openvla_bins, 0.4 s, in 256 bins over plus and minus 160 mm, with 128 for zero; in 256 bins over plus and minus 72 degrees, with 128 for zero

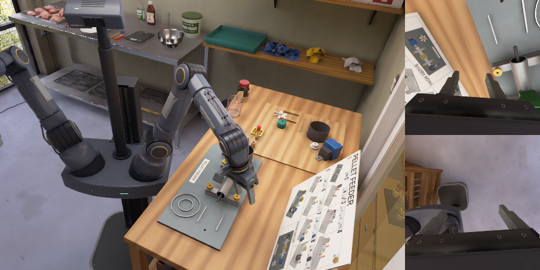R -729 21 977, -5 78 62, -100 -7 1, 110. L 146 205 1005, 23 82 53, -55 -34 77, 55. Base. Camera 910, 5 -78 -62

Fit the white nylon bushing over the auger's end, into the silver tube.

129 126 129 128 128 128 255 129 127 129 128 128 128 129 79 149 140
